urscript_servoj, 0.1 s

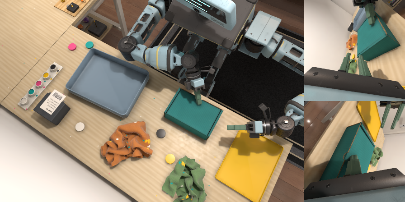R joints 120 5 -78 113 -132 75 -34, 460 164 85, 48 57 -66, 40 53 75, 0. L joints 112 91 -78 110 -18 43 -153, 515 337 129, 48 -85 -23, -34 6 -94, 24. Torso joints 253. Base. Camera 889 240 1124, -28 -24 -93, -54 84 -5
servoj([2.0887, 0.0852, -1.3697, 1.9732, -2.3069, 1.3167, -0.5975]) # right
rq_move(255) # right
servoj([1.9564, 1.5828, -1.3631, 1.9141, -0.3173, 0.7447, -2.6663]) # left
rq_move(198) # left
set_torso([0.253])
set_base([0.000, 0.000, 0.0000])

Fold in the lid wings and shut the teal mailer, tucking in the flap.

servoj([2.0819, 0.0859, -1.3758, 1.9652, -2.2906, 1.3096, -0.6101]) # right
servoj([1.9567, 1.5814, -1.3626, 1.9121, -0.3178, 0.7455, -2.6652]) # left
set_base([0.000, 0.000, 0.0001])
